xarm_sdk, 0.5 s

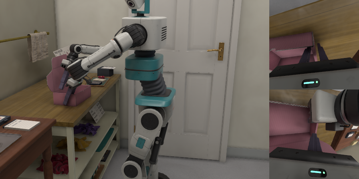R 555 61 108, 22 42 -88, 0 90 43, 0. L 510 84 26, 43 0 -90, 0 100 0, 30. Base. Camera -331 1634 577, 25 -93 -26, -97 -26 1
right.set_servo_cartesian([554.7, 61.3, 107.9, 153.8, 11.4, 174.5])
right.set_gripper_position(0)
left.set_servo_cartesian([509.8, 84.0, 25.9, 179.8, 25.4, 179.9])
left.set_gripper_position(201)
base.move(0.0, 0.0, 0.0)

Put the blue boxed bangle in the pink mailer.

right.set_servo_cartesian([554.0, -68.9, 139.6, 159.3, 11.9, 175.5])
right.set_gripper_position(532)
left.set_servo_cartesian([511.2, 83.7, 27.7, 180.3, 25.2, 180.2])
left.set_gripper_position(203)
